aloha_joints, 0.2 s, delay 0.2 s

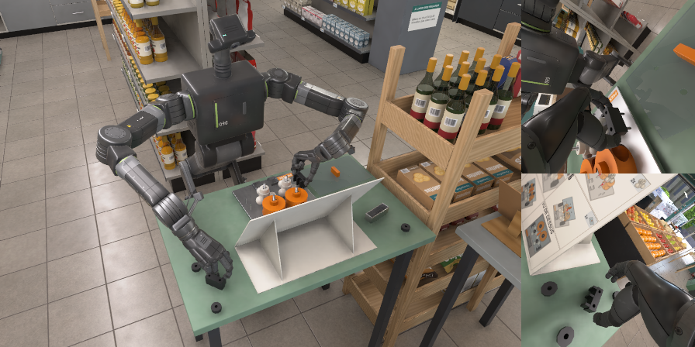R joints 110 48 -118 71 121 -44 -26, 622 -308 81, 0 0 -100, 81 59 0, 72, tips 15 3 124, 24 90 125, 6 90 125, -10 40 66, -22 39 60. L joints 78 41 -72 97 122 -103 -125, 377 138 66, 1 -37 -93, 100 2 0, 52, tips 15 -12 125, 24 -80 126, 6 -79 125, -10 -42 60, -21 -40 54. Torso joints 258. Base. Camera 1319 -508 992, -70 35 -63, 46 89 -1
[1.367, 0.720, -1.254, 1.688, 2.121, -1.799, -2.177, 0.54, 0.015, -0.012, 0.125, 0.024, -0.080, 0.126, 0.006, -0.079, 0.125, -0.010, -0.042, 0.060, -0.021, -0.040, 0.054, 1.917, 0.845, -2.052, 1.232, 2.107, -0.774, -0.448, 0.75, 0.015, 0.003, 0.124, 0.024, 0.090, 0.125, 0.006, 0.090, 0.125, -0.010, 0.040, 0.066, -0.022, 0.039, 0.060, 0.258, 0.000, 0.000, 0.000]

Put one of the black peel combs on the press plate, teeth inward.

[1.337, 0.718, -1.262, 1.681, 2.091, -1.783, -2.200, 0.39, 0.016, -0.018, 0.124, 0.024, -0.077, 0.126, 0.007, -0.076, 0.125, -0.010, -0.042, 0.060, -0.021, -0.040, 0.055, 1.917, 0.845, -2.052, 1.232, 2.107, -0.774, -0.448, 0.75, 0.015, 0.003, 0.124, 0.024, 0.091, 0.125, 0.006, 0.091, 0.126, -0.010, 0.040, 0.066, -0.021, 0.039, 0.060, 0.258, 0.000, 0.000, 0.000]
